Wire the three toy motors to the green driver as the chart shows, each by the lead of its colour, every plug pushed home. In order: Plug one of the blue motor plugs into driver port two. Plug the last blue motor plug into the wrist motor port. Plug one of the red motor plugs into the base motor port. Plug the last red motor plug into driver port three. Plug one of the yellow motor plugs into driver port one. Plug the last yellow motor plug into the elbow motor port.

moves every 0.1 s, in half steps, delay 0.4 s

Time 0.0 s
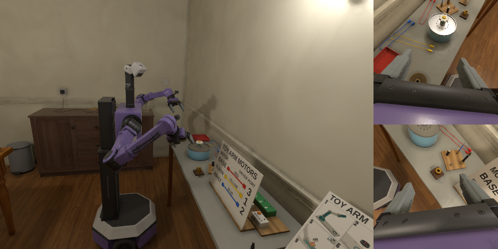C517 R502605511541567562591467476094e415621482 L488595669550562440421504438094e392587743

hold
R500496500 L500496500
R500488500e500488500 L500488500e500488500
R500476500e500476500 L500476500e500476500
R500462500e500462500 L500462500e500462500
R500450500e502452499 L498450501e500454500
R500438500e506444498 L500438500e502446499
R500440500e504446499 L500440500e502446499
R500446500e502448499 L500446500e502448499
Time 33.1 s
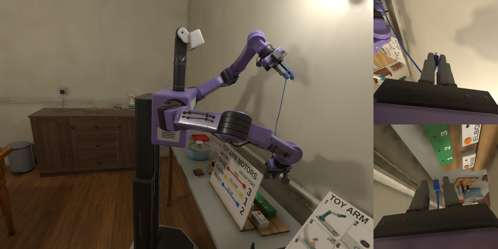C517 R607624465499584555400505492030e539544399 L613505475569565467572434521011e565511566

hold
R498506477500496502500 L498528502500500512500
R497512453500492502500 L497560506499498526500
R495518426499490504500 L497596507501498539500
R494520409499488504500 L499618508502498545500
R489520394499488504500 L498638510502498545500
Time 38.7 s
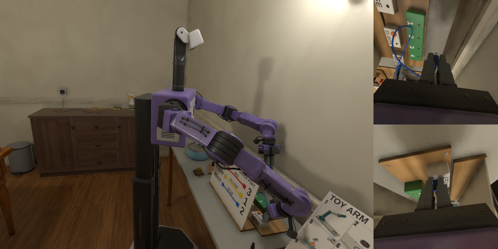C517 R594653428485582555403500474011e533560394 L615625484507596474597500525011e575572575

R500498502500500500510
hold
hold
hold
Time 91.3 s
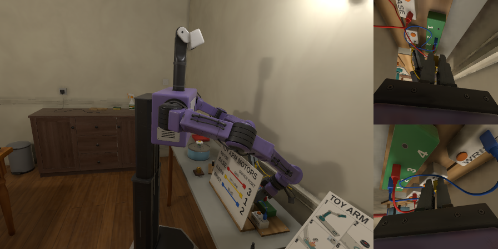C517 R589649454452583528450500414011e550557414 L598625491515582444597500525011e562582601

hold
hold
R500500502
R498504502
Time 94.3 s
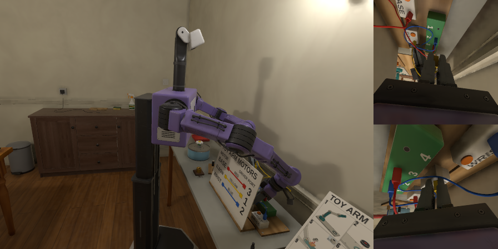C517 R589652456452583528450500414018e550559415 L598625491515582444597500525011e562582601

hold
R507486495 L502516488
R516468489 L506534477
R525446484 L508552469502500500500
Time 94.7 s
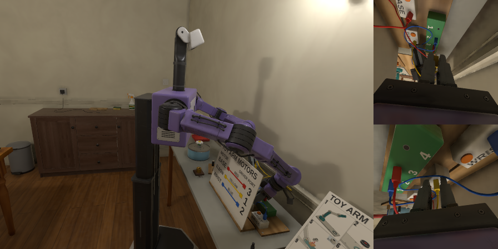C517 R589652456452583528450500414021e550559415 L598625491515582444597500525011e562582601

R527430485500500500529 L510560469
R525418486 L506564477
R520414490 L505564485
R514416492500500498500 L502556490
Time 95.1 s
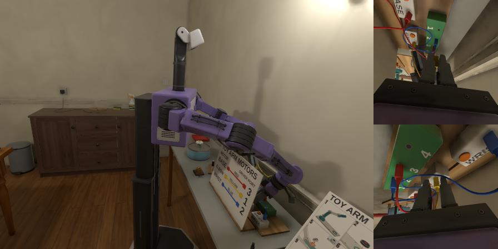C517 R590648455452583528450500414021e550558415 L598629489514582444597500525011e563583600

R507426497 L501546496
R502450498 L500528498
hold
hold
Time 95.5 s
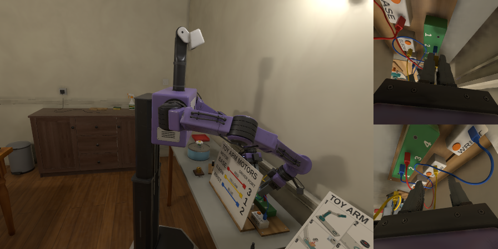C517 R595635453453583528449500414050e550551414 L600640485514582445597500525011e563588594

hold
hold
L500512500
L500522500
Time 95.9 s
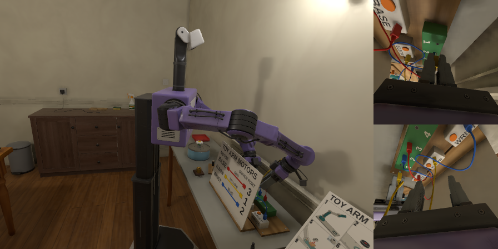C517 R595627452453584528449501414050e549545412 L599645484514582445597500525011e562590593

L500528500498500500500
L500524500
L500518500
L500512500
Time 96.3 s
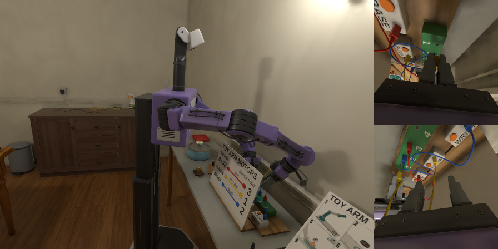C517 R595627452453584528449501414050e549545412 L600646484514582445597500525011e562590593

L500510500
L500510500
L500512500
R500500500498500500500 L500512500
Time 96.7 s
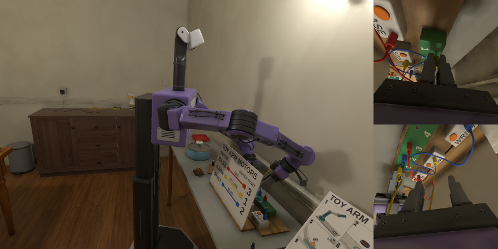C517 R595627452453584528449501414050e549545412 L600650484514582444597500525011e561592592

L500510502
hold
hold
L500514502
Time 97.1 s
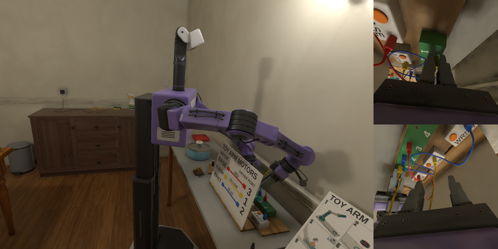C517 R595627452453584528449501414050e549545412 L600651484515581444597500525011e560593592

L500518502
L500524502
L500526502
hold
hold
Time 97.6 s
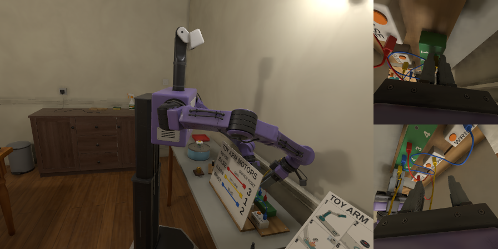C517 R595627452453584527450500414050e549545412 L600652484515581444597500525011e560593592

hold
L500508502
L500500502
L500498502
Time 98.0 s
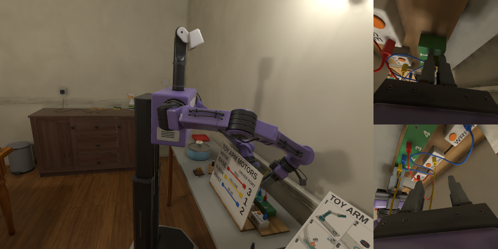C517 R595627452453584527450500414050e549545412 L600653484515581443597500525011e559594592

hold
hold
hold
L500498502500500500510
hold
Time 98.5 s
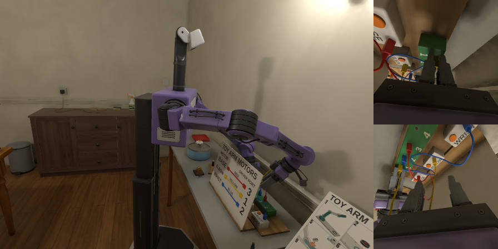C517 R595627452453584527449500414050e549545412 L600653484514582444597500525011e560593591

hold
hold
hold
hold
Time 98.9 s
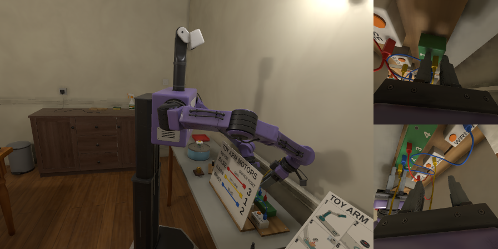C517 R595627452453584527449500414050e549545412 L600653484514582444597500525021e560593591

R501498492500508500500 L496484509
R501496486498518498500 L494466519
R502494478498530498500 L492444533e497482540
R501492474498536498500 L488426541502500500539
R504492468498544498500e468488455 L485408550
R505490464500548498500e462490450 L483392556504500501500
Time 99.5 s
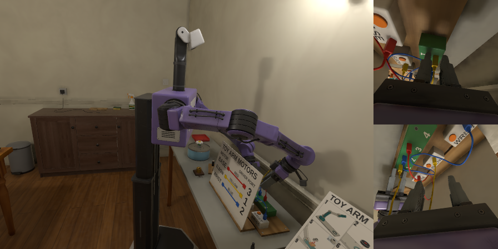C517 R595627452454584528447500415050e549545412 L599652485514582444597500525021e560593592

R507488465502548500500 L484388556
R502490468504544501500 L484388552504500501500
R503492472504538501500 L486402544504502501500
R502494478504532503500 L489420537504502503500
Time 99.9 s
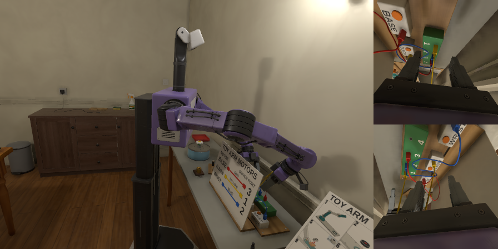C517 R596625446464585538427500431050e542544403 L597636494515582445597500526060e560586603

R503496486502520502500 L493450525
R501498494 L498476512502500502500
L499492504
hold
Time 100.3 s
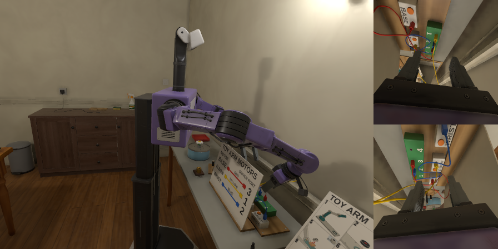C517 R596624441473584546414500449050e537544398 L595620501515583446597499526060e559579609

hold
hold
R504484491500500500510
R509466483
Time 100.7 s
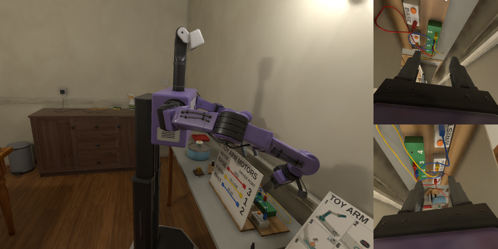C517 R596624440475584548411500455050e535544395 L595615504514584447597500525060e559575612

R513454476
R513454476
R513454476
R513456476
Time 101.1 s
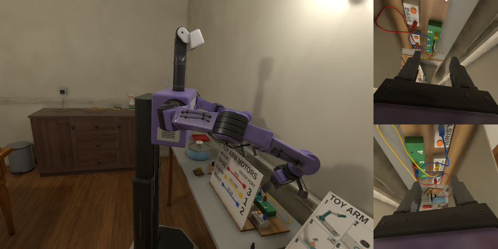C517 R597622439475584548411500455060e535544395 L595615504514584447597500525060e559575612

R509468483
hold
R500496498500500500500
hold
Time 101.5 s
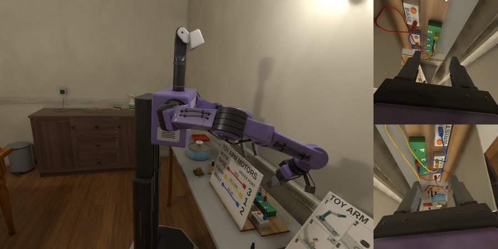C517 R599614435475584549411500455060e535540395 L595615504514584447597500525060e559575612

hold
hold
hold
hold
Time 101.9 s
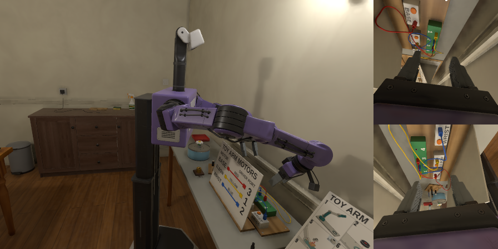C517 R600611434475584549411500455060e535539396 L595615504514584447597500525060e559575612

hold
hold
hold
hold
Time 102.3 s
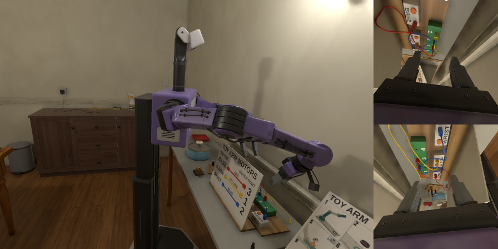C517 R600611434475584549411500455060e534539395 L595615504514584447597500525060e559575612

hold
hold
hold
hold
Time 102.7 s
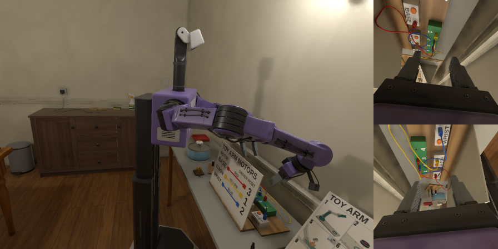C517 R600611434475584549411500455060e534539395 L595615504514584447597500525060e559575612

done
